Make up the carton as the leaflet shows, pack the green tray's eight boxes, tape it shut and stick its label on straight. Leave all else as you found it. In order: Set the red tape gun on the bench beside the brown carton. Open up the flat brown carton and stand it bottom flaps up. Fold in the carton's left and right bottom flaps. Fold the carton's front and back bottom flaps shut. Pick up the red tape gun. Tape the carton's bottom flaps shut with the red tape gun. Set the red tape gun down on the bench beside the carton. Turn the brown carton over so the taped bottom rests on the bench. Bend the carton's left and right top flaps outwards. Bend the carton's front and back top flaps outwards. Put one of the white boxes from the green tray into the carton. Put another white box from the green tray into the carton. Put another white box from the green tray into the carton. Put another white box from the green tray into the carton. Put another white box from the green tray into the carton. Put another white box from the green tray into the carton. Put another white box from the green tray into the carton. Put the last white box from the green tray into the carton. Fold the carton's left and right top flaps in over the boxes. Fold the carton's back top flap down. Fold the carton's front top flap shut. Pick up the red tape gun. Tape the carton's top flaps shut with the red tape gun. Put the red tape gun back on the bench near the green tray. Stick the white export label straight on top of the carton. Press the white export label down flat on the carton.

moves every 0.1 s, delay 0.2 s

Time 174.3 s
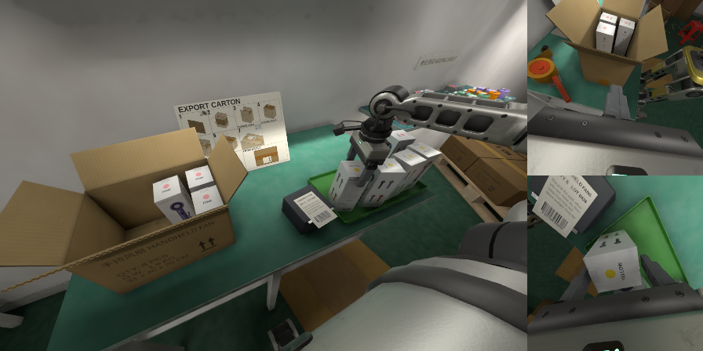C544 R567591348500600500502500600086e612529292 L369561277572558538547500412000e372534198 E474544

hold
R500500500500500500497
hold
R500500500500500500497
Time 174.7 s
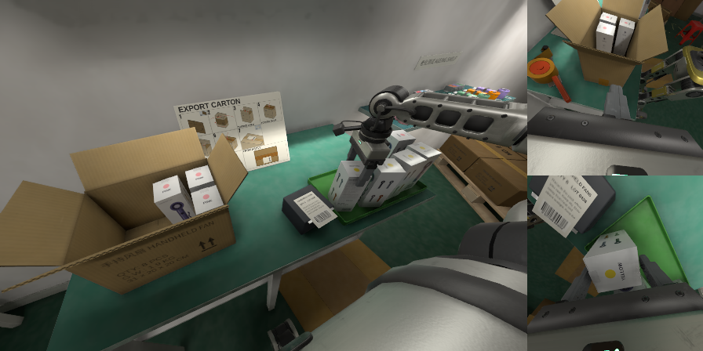C544 R567591348500600500502500600080e612529292 L369561277572558538547500412000e372534198 E474544

hold
R500500500500500500497
hold
R500500500500500500497
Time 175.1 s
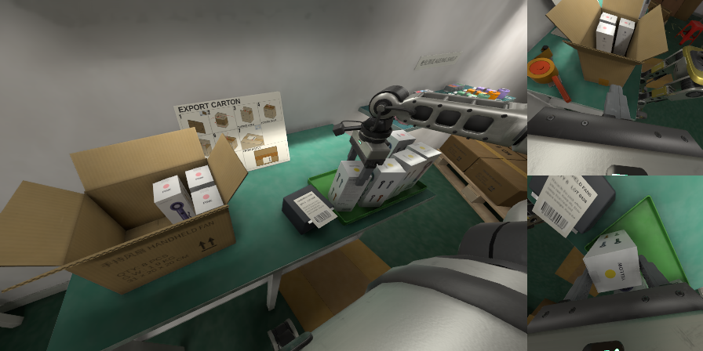C544 R567591348500600500502500600074e612529292 L369561277572558538547500412000e372534198 E474544

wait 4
R500477500500500500496
R500454500500500500509
R500444500
R500444500
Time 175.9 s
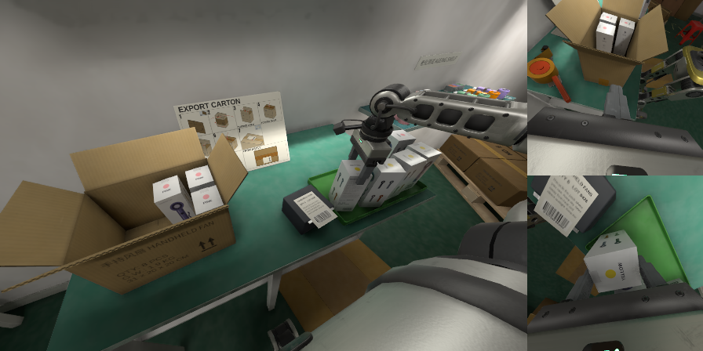C544 R567588348500600500502500600072e612529292 L369561277572558538547500412000e372534198 E474544

R500445501
R500446500
R500446500
R497448500501499501500
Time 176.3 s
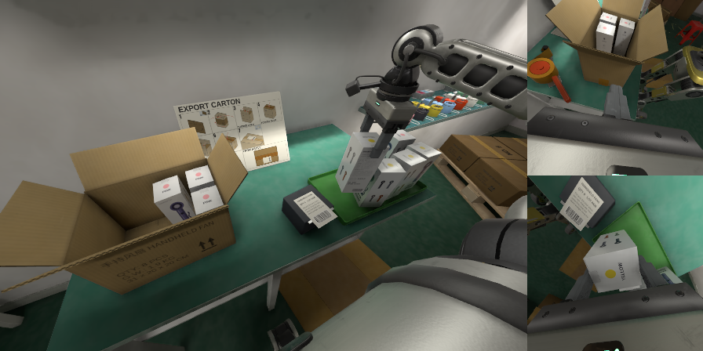C544 R568563348500600500502500600073e611526294 L369561277572558538547500412000e372534198 E474544

R482453498502495503500
R467459495502491505500
R459465493502491506500
R456470491502492505500e485477511
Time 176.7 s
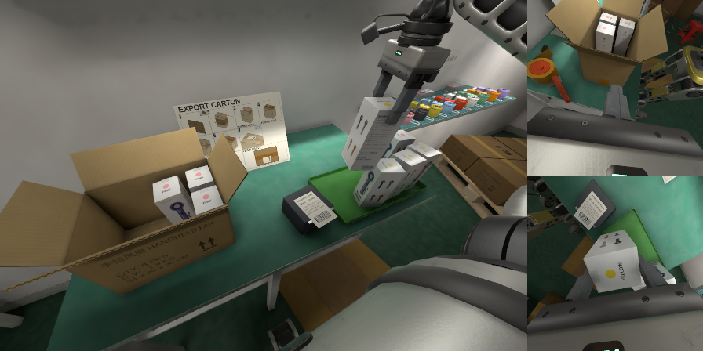C544 R564541348498600501499499600073e607519299 L369561277572558538547500412000e372534198 E474544

R454474489502492504500e483475510
R452477487502493503500e481477511
R451481486501494503500e478477512
R450484486501495502500e476477511
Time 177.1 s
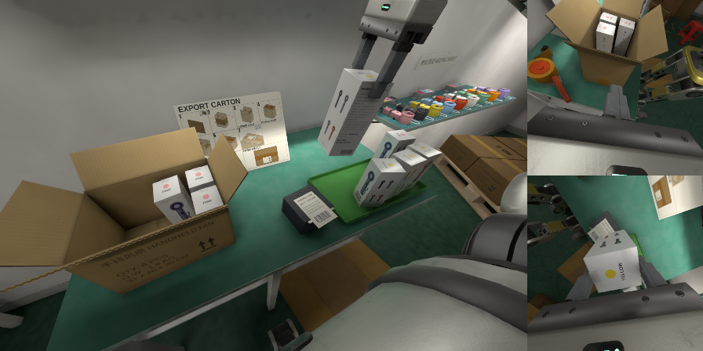C544 R545527344490599503485495599073e600508304 L369561277572558538547500412000e372534198 E474544

R450486485501495502500e473478511
R450488484501495502500e470479511
R450491484501496501500e468479510
R450493484500496500500e465480509
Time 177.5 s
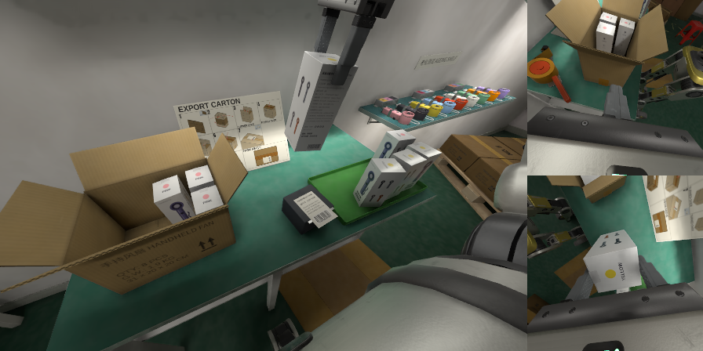C544 R523519338487599504477493597073e589498310 L369561277572558538547500412000e372534198 E474544

R449494484500496500500e462481507
R449496484501496500500e461483505
R450498483500496500500e459485504
R450500483500497500500e457487503
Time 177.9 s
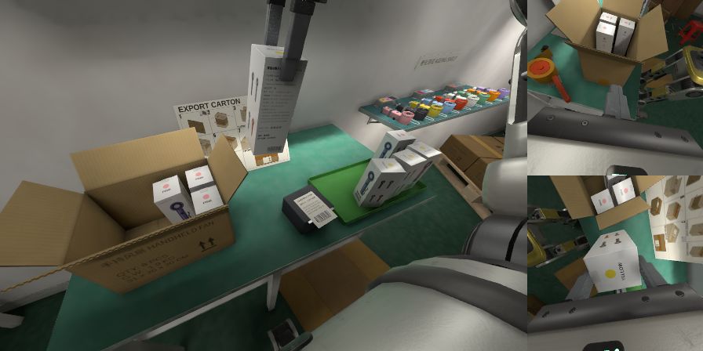C544 R500516331486599504471493595073e573489314 L369561277572558538547500412000e372534198 E474544

R450503483500497499500e456490501
R451506483500496499500e454492498
R451509483500496499500
R453512482500497498500
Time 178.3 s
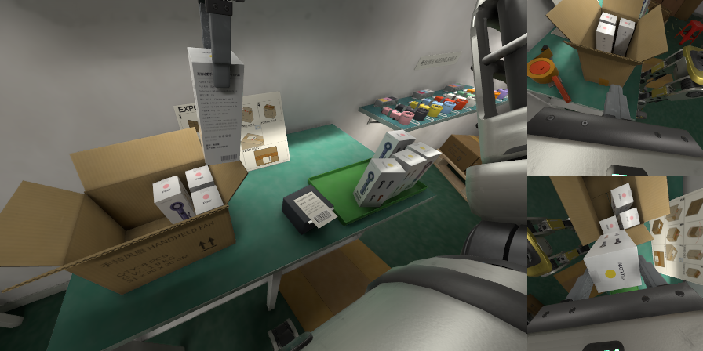C544 R478517324488599503466493594073e553483315 L369561277572558538547500412000e372534198 E474544

R455517482500497497500
R459523482500496496500
R468529484499496494500
R479530487499497494500
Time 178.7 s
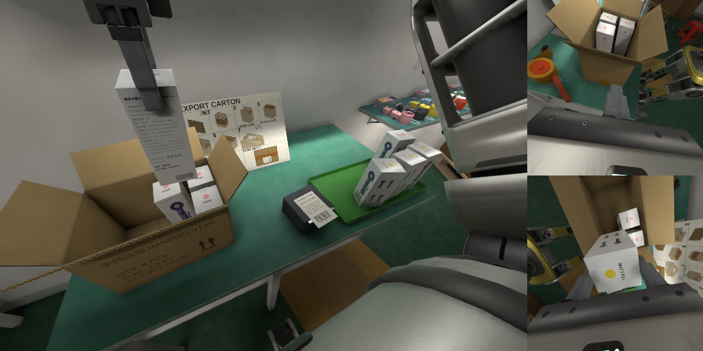C544 R456522316491600502461495592073e532483313 L369561277572558538547500412000e372534198 E474544

R488522492499498496500
R494512495
R498504498
hold
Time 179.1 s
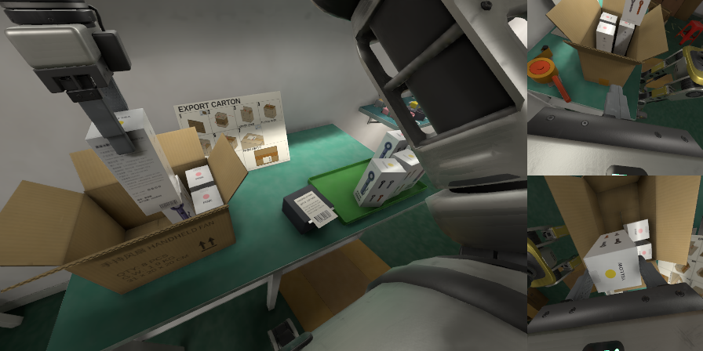C544 R446535310499600500456499590073e518487312 L369561277572558538547500412000e372534198 E474544

hold
R498518503500501499500
R496537506e495512506
R496544505
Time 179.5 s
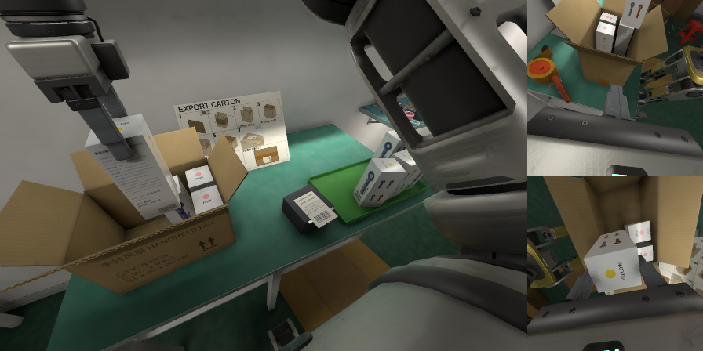C544 R445536310499600500456500590073e517488312 L369561277572558538547500412000e372534198 E474544

R499541502
R502541500
R503542501
R505544503
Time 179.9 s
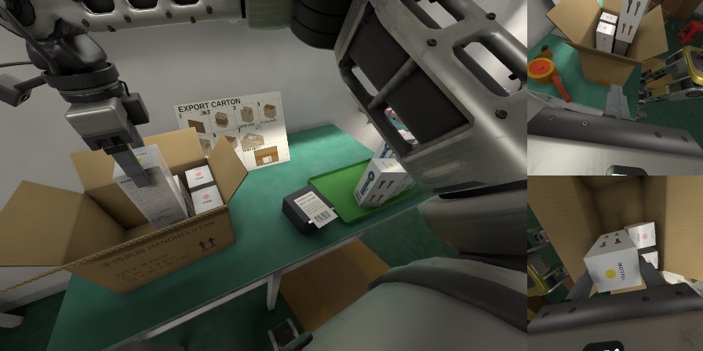C544 R444554312500600500457500590073e516495315 L369561277572558538547500412000e372534198 E474544

R507544503
R506541502
R504537502
R502531501e496512502
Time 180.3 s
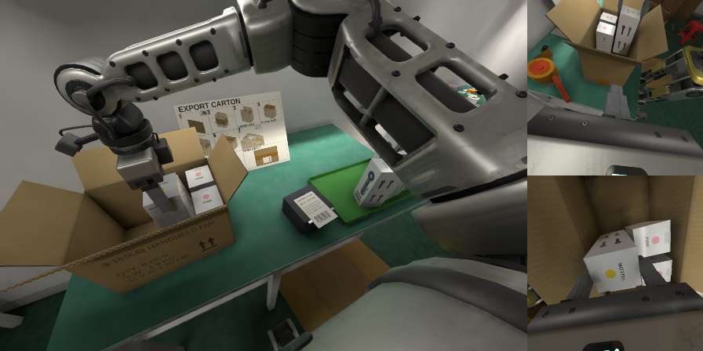C544 R446574312500600500457500590073e516503319 L369561277572558538547500412000e372534198 E474544

R500524500
R500514500
R500507500500500500510
R500502499500500500507
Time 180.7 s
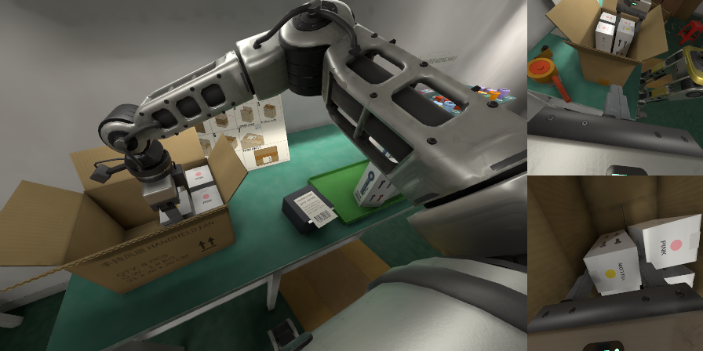C544 R447588313500600500457500590073e514509321 L369561277572558538547500412000e372534198 E474544

hold
hold
hold
hold
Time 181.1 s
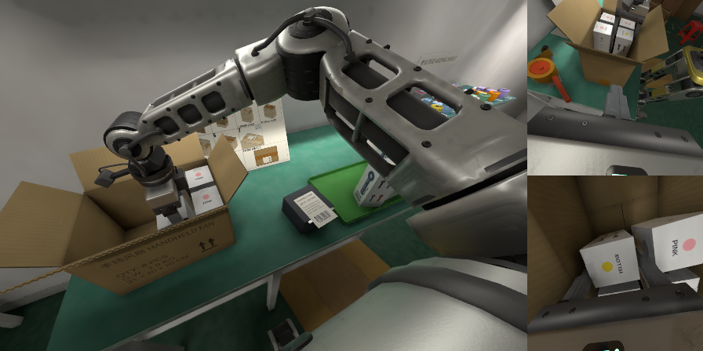C544 R447590313500600500457500590080e514510321 L369561277572558538547500412000e372534198 E474544

hold
R500476500
R502454501500501501510
R509453510499508502500
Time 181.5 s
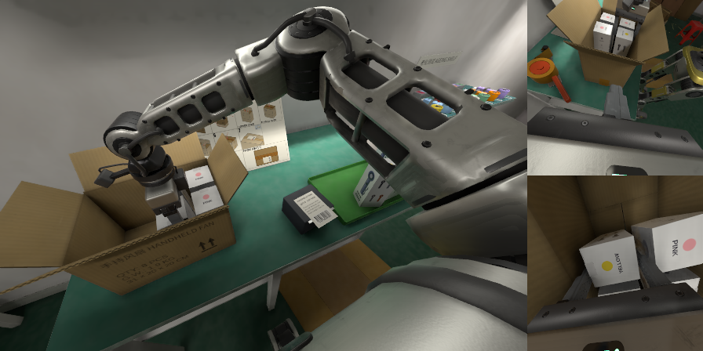C544 R447590313500600500457500590080e514510321 L369561277572558538547500412000e372534198 E474544

R517463519497515503500
R521469524496518504500
R522472525497518504500
R523474525497518503500
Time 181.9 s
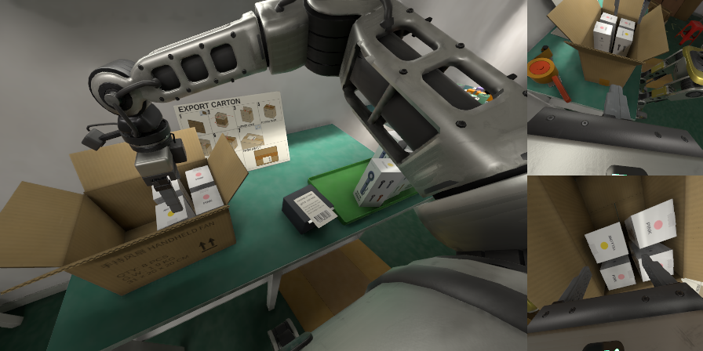C544 R451571317497600498468501595090e523502322 L369561277572558538547500412000e372534198 E474544

R524476525496518503500e532490502
R525478524496518503500
R526480524496519503500
R526483525496519503500
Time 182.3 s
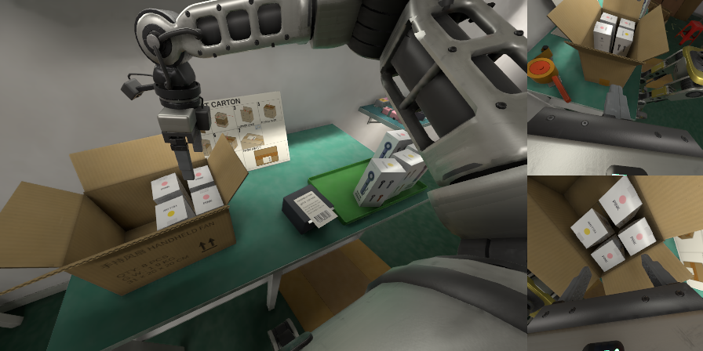C544 R461560328490599495495505600090e538497324 L369561277572558538547500412000e372534198 E474544

R526484525496518502500
R527485525496518502500
R528486524495518502500
R528488524495518502500
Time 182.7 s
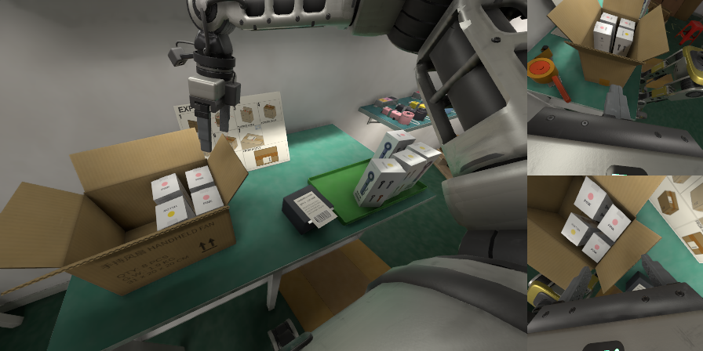C544 R473552339484598492523511597090e551496324 L369561277572558538547500412000e372534198 E474544

R528490523496518501500
R528490523496518501500e520500495
R528491522495518502500e518500495
R529493522495518502500
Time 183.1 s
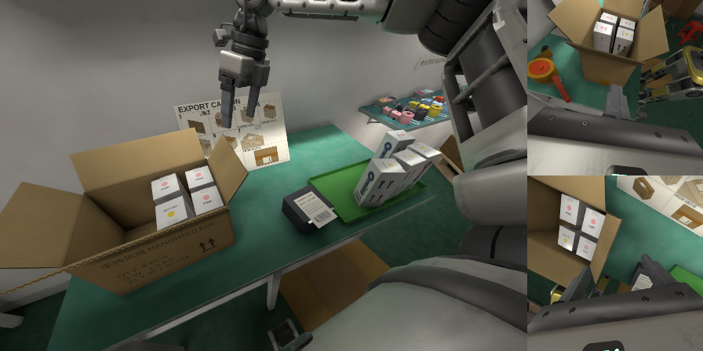C544 R485546349478597491549519585090e562497322 L369561277572558538547500412000e372534198 E474544

R529494521495518501500
R529495520495518501500
R528495520496518501500
R529496520496518501500
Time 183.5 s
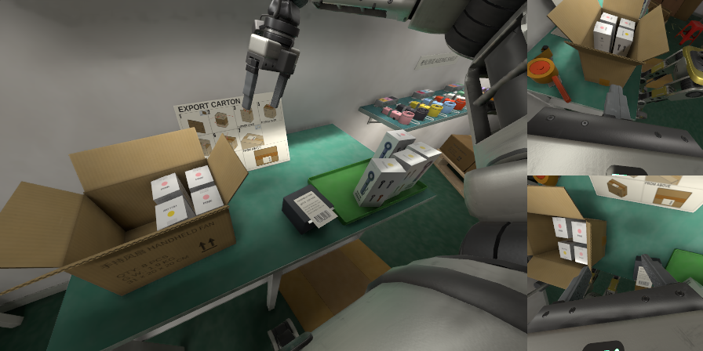C544 R498542359473596490570527567090e570498320 L369561277572558538547500412000e372534198 E474544

R529497519495518501500
R529498518495518501500
R529498517495518501500
R529499516495518501500e509501496
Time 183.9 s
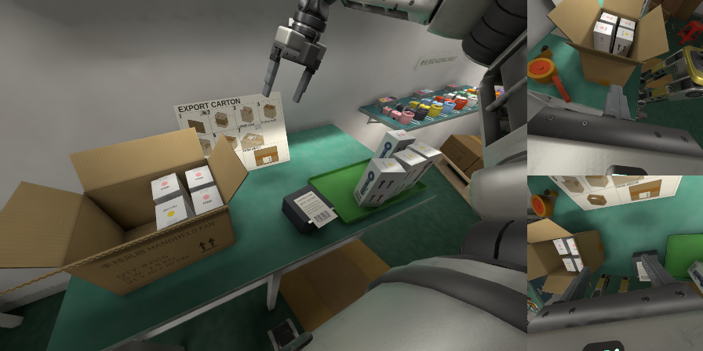C544 R511541368468594491585533542090e576500319 L369561277572558538547500412000e372534198 E474544

R528500516495518501500e508500496
R528500515495518501500
R528501515495518501500
R529502514495518501500
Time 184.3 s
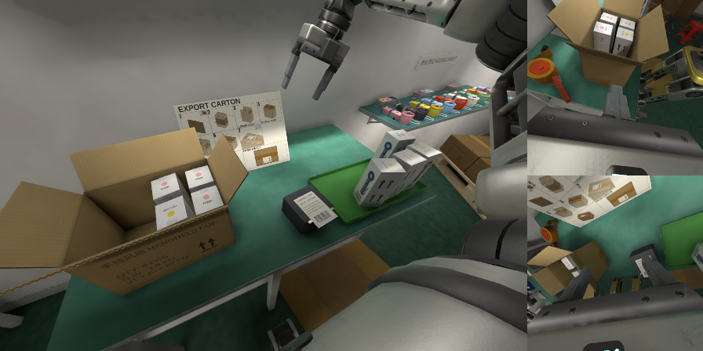C544 R524540375464593494592537515090e580501317 L369561277572558538547500412000e372534198 E474544

R528502513496518501500
R528502513496518501500
R528502512495518501500
R527504511495518501500
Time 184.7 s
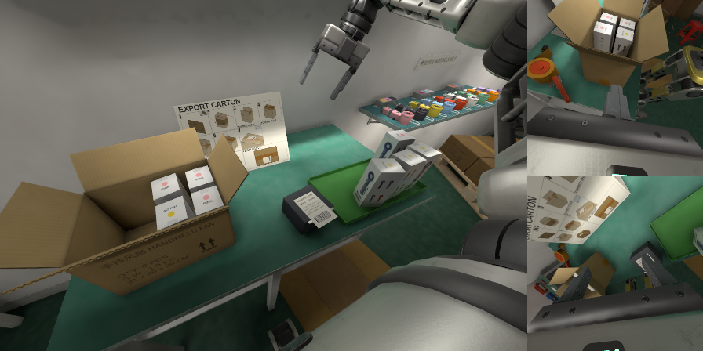C544 R537541381461592497591539486090e584504316 L369561277572558538547500412000e372534198 E474544

R525504510496517501500
R515502506498511501500
hold
hold
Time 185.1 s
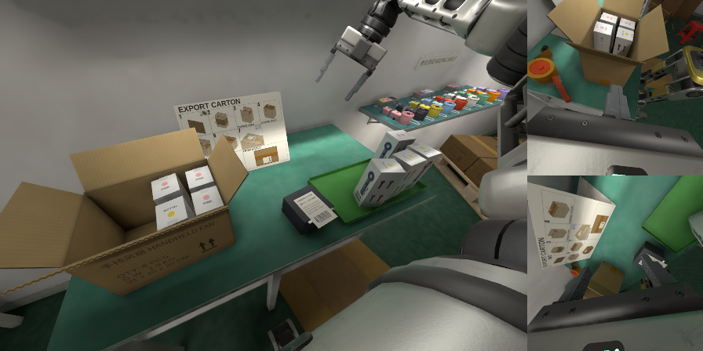C544 R549542386459591502583538459090e586506315 L369561277572558538547500412000e372534198 E474544

R500500500
hold
R506501502498504500500
R517502506497512501500
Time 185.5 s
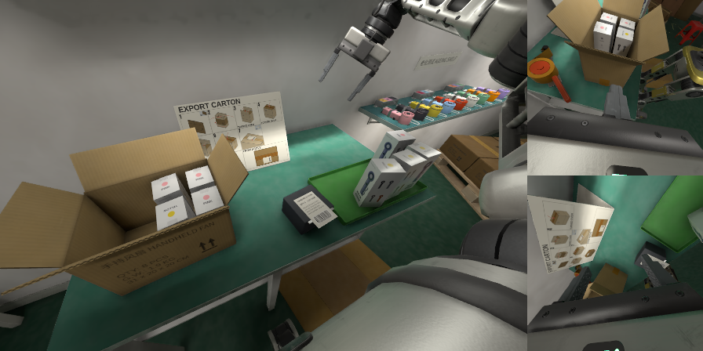C544 R550542386458591503581538456090e586506315 L369561277572558538547500412000e372534198 E474544

R525504509496517502500
R527505509495518502500
R526506508495518502500
R525506507496518502500
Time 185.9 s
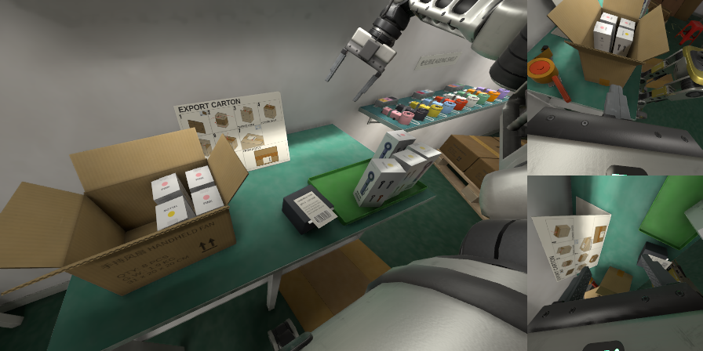C544 R557543389458590506573538442090e587507315 L369561277572558538547500412000e372534198 E474544

R526506507496518502500
R526506507496519502500
R524507506496519502500
R524507505496518502500
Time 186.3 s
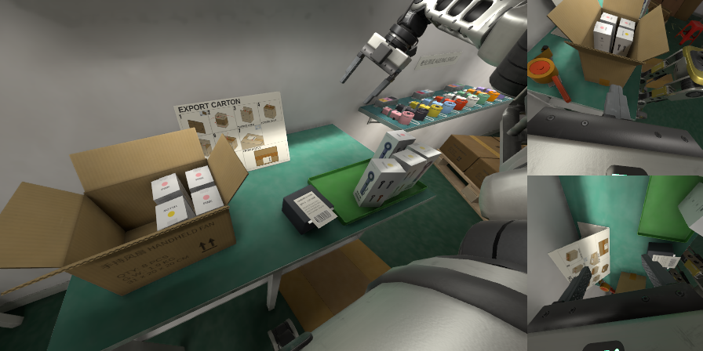C544 R569546392457589511552535422090e589509315 L369561277572558538547500412000e372534198 E474544

R524508505496518502500
R524508505496518502500
R524508504497518503500
R523508504497518503500
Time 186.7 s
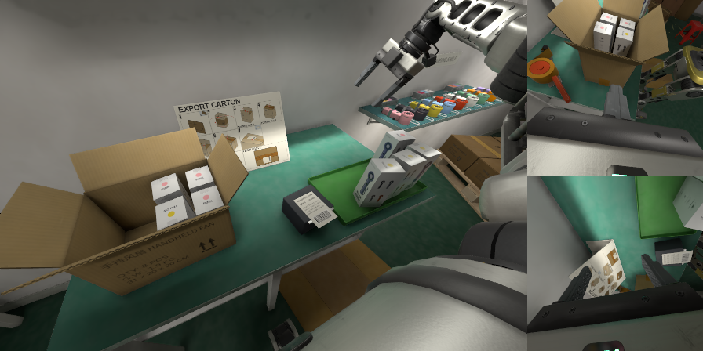C544 R579549394458589518526531409090e590511314 L369561277572558538547500412000e372534198 E474544

R523509503497518503500
R522509503497518503500
R522509503497519503500
R522509503497519503500
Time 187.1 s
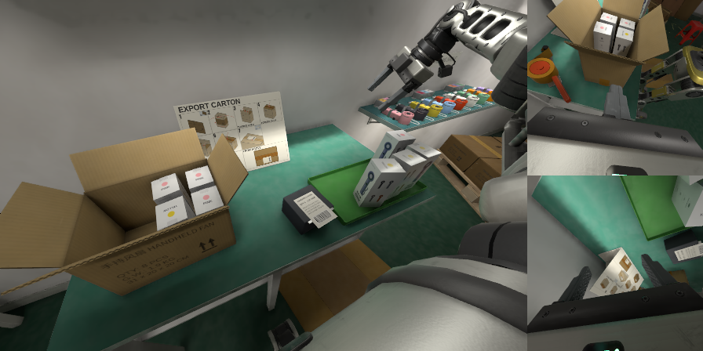C544 R590553396460588525498527404090e593514313 L369561277572558538547500412000e372534198 E474544

R522509502497518503500
R521510502497518503500
R521510501498518504500
R521510501498518504500
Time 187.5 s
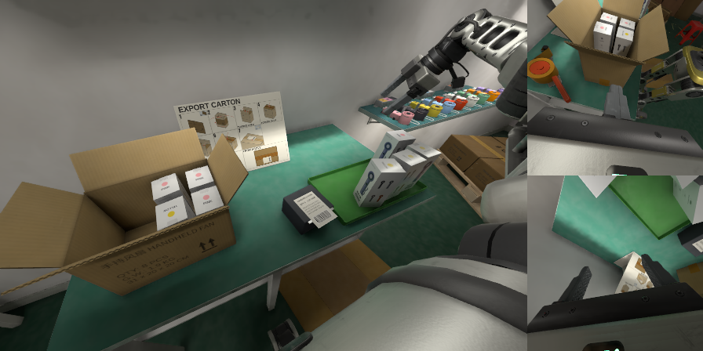C544 R600557397463587532470521407090e595516312 L369561277572558538547500412000e372534198 E474544

R520511501498518504500
R520511501499519504500
R520511500499518504500
R519511500499518504500
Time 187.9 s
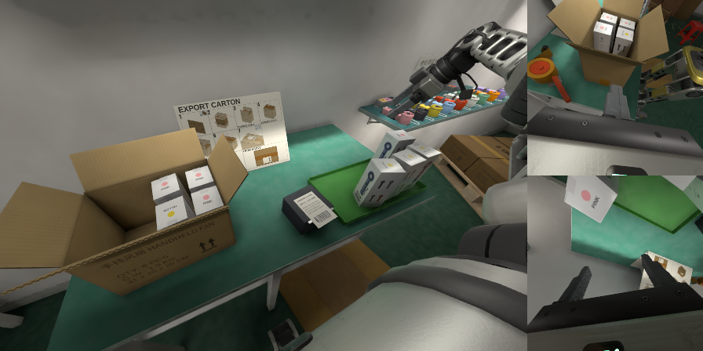C544 R609562397468587539444515419090e597518310 L369561277572558538547500412000e372534198 E474544

R519511501499518504500
R519511500499518504500
R518512499499519504500
R518513499499518504500
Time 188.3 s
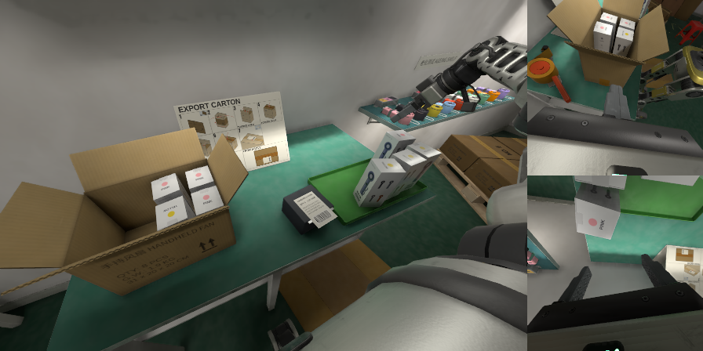C544 R618567397475585545422510438090e601521307 L369561277572558538547500412000e372534198 E474544

R517512499500517504500
R515511500500516504500
R511509500500512504500
R507506500500507502500
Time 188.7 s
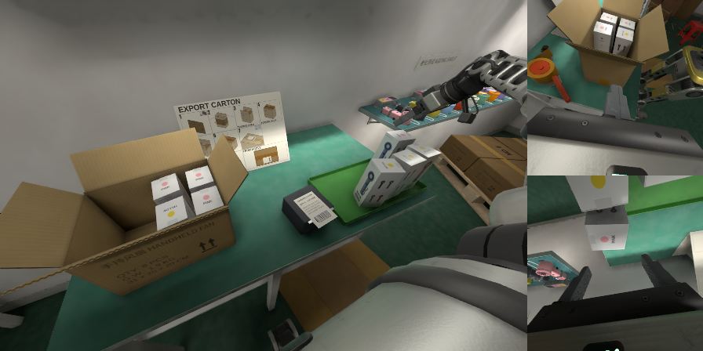C544 R626572397483585551408504462090e604523304 L369561277572558538547500412000e372534198 E474544

R503502500500504501500
R501500500
hold
hold
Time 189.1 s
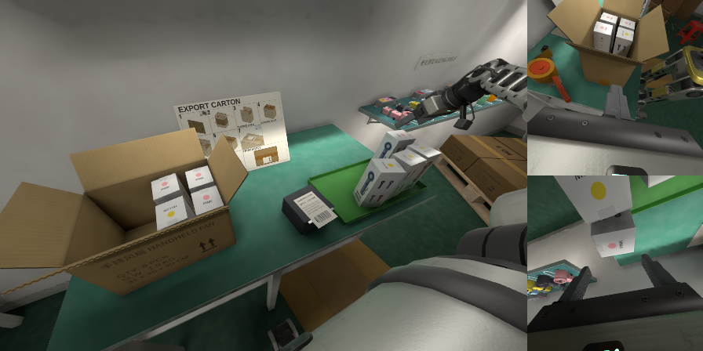C544 R629575396486584553403500475090e604524303 L369561277572558538547500412000e372534198 E474544

hold
R496516501500503499500
R493531502500505499500
R496534501500504500500
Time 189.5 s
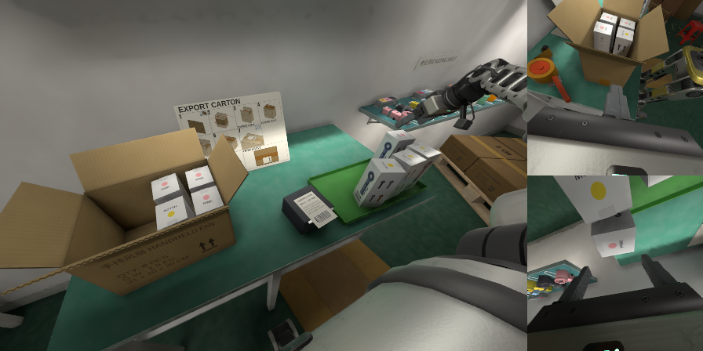C544 R629575397487584553403500475090e604524303 L369561277572558538547500412000e372534198 E474544

R500529500
R500519500
R500509500
hold
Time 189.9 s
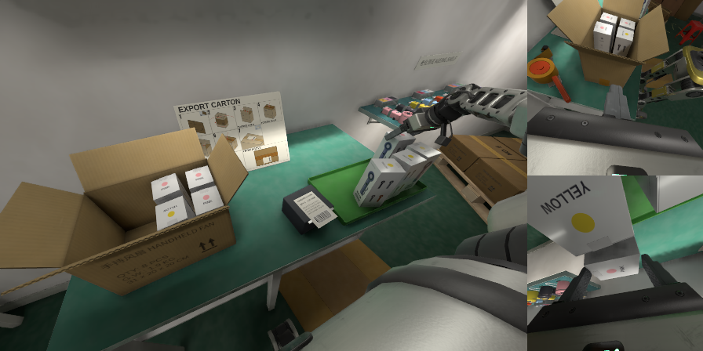C544 R628589397490584553402500480090e605528303 L369561277572558538547500412000e372534198 E474544

hold
R500500501500500500497
hold
R500500500500500500497
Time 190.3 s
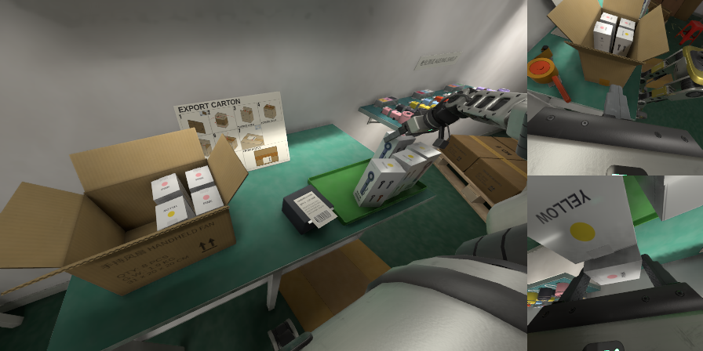C544 R628591397489584553402500480090e604528304 L369561277572558538547500412000e372534198 E474544

hold
R500500499500500500497
hold
R500500500500500500497
